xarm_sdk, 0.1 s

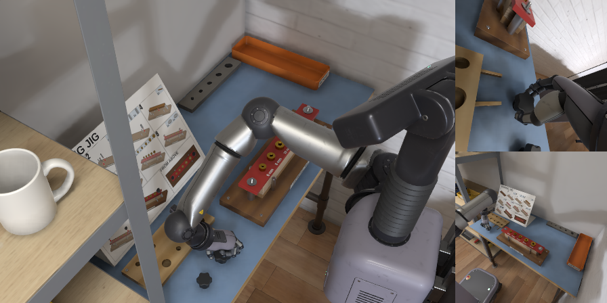R 380 -58 30, 0 0 -100, -78 -62 0, 39, tips 12 12 105, 20 64 106, 5 65 106, -8 34 56. Base. Camera 124 531 1113, 26 -62 -74, -92 -39 0
arm.set_servo_cartesian([380.3, -57.6, 30.2, 179.8, -0.1, -51.7])
arm.set_gripper_position(415)
arm.move_thumb(12.4, 12.4, 104.6)
arm.move_index(20.2, 63.9, 105.6)
arm.move_middle(5.3, 64.9, 105.6)
arm.move_ring(-8.4, 33.6, 55.5)
base.move(0.0, 0.0, 0.0)

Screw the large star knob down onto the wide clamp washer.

arm.set_servo_cartesian([380.5, -57.6, 29.5, 179.8, -0.1, -51.7])
arm.set_gripper_position(242)
arm.move_thumb(13.4, 22.6, 103.1)
arm.move_index(19.7, 61.1, 104.6)
arm.move_middle(5.2, 60.2, 104.1)
arm.move_ring(-8.4, 33.6, 53.5)
base.move(0.0, -0.1, 0.0)
